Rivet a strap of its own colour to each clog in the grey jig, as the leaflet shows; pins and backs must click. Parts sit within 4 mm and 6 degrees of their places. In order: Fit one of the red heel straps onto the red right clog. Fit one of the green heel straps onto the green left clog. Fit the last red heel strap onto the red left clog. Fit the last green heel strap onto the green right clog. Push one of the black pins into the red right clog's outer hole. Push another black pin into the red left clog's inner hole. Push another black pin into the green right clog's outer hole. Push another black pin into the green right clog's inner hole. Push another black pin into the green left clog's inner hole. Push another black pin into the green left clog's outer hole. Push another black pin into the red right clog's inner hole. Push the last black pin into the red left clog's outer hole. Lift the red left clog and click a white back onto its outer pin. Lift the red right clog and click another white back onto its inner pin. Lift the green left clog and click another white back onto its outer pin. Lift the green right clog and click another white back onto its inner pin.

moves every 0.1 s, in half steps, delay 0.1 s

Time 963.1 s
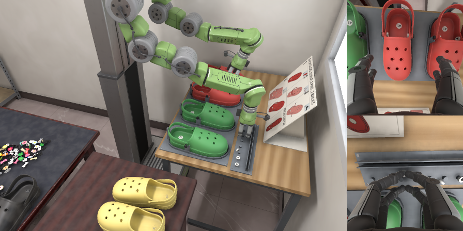C541 R572719466500600500467500405001t518491646i518507646m482506646r482493646e501629478 L564692546469594514532496595126t519575646i518424646m482424645r482576645e512626567

hold
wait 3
R493496505
R488496509
R486498513
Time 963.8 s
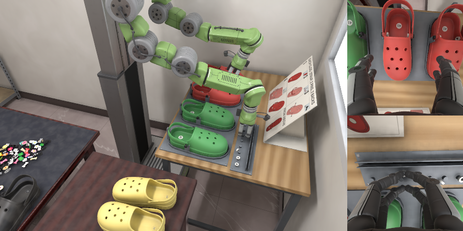C541 R572719467500600500467499405000t518490646i518507646m482506646r482493646e501629478 L564692546469594514532496595126t519575646i518424646m482424645r482576645e512626567

R489500512502502501500
R491504508
R495506504
R497506501
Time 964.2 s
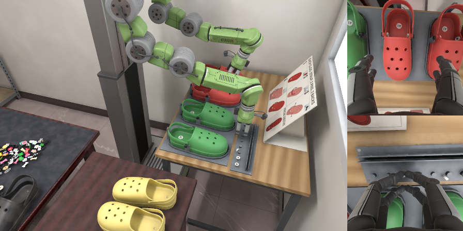C541 R570720469499600500467500406000t518490646i518507646m482506646r482493646e499629479 L564692546469594514532496595126t519575646i518424646m482424645r482576645e513626567

R500504500
hold
R497502501
hold
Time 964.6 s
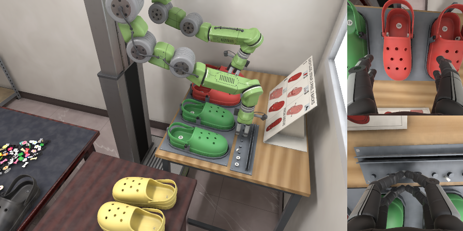C541 R570721469499600500467500406000t518491646i518506646m482506646r482493646e499630479 L564692546469594514532496595126t519575646i518424646m482424645r482576645e513626567

hold
Rt500504499i500495498m500495498r500504498
R498500499i500494498r500505498
R497498498t500505498i500493497m500494497r500506497
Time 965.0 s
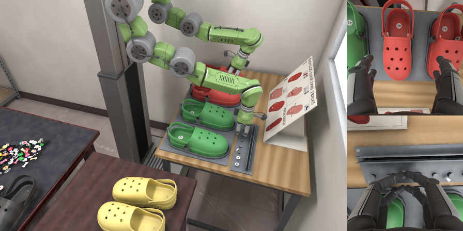C541 R570721469499600500467500406000t518491646i518507646m482506646r482493646e499630479 L564692546469594514532496595126t519575646i518424646m482424645r482576645e513626567

R496498500
Rt500502499i500497499m500498499r500502499
Rt500496500i500505500m500506501r500494501
Rt500492500i500511500m500511501r500489501
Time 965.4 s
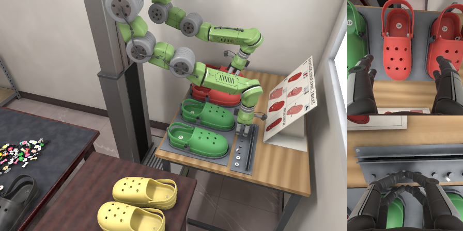C541 R570721469499600500467500406000t518491646i518506646m482506645r482494645e499630479 L564692546469594514532496595126t519575646i518424646m482424645r482576645e513626567

Rt500491501i500512501
hold
Rt500498500
Ri500501500
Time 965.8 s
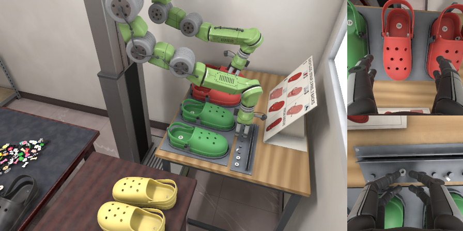C541 R570721469499600500467500406018t518482647i518517646m482516646r482484646e499630479 L564692546469594514532496595126t519575646i518424646m482424645r482576645e513626567

Rm500501500
R498494499
R498490499
R497484501
R499480502
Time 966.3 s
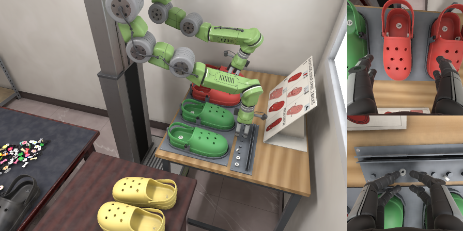C541 R570720469499600500467500406019t518482646i518517646m482517646r482483646e499629479 L564692546469594514532496595126t519575646i518424646m482424645r482576645e513626567

R497478501
R497478501
R497482501
R498488499
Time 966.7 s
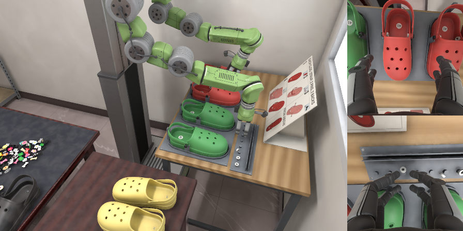C541 R570716469499600500467500406019t518482646i518517646m482518646r482483646e498628479 L564692546469594514532496595126t519575646i518424646m482424645r482576645e513626567

R498492499
hold
hold
hold
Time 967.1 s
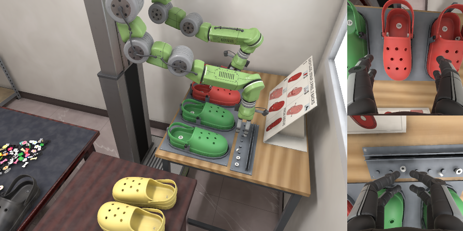C541 R570714469499600500467500406019t518482646i518517646m482518646r482483646e498628479 L564692546469594514532496595126t519575646i518424646m482424645r482576645e513626567

R503498499497498485500
R509498501493496468500
R509498501490496457500
R512496500487494451500
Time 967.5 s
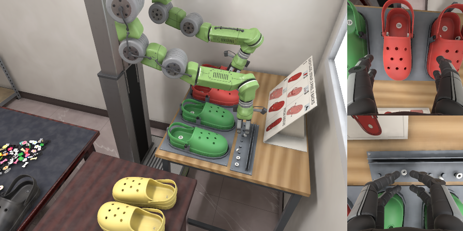C541 R572714469514599497468502405019t518482646i518517646m482518646r482483646e491631480 L564692546469594514532496595126t519575646i518424646m482424645r482576645e513626567

R512498500484490447500
R513500501483488446500
R509500501484490452500
R505498499487492458500
